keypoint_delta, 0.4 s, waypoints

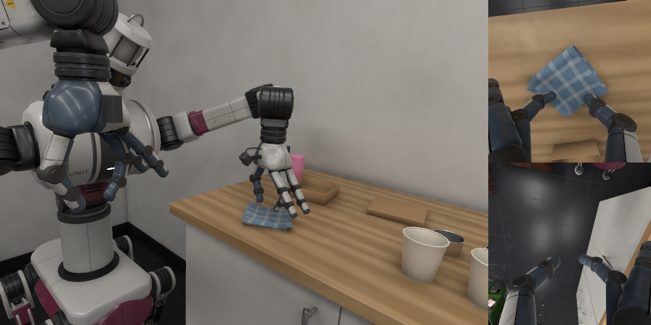R -192 151 373, 0 100 0, 50 0 87, 29, tips 0 -24 145, 23 103 129, 0 23 146, -23 103 129. L 73 270 678, 0 100 0, -61 0 79, 42, tips 0 31 145, 23 -102 129, 0 -29 147, -23 -98 133. Camera 315, 1 25 97, 100 -5 0

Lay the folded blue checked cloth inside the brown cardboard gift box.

R500500500497500496502500504t500499500i500500501m500501500r500500500 L499523500498501503503501496t500500500i500500499m500500500r500495495
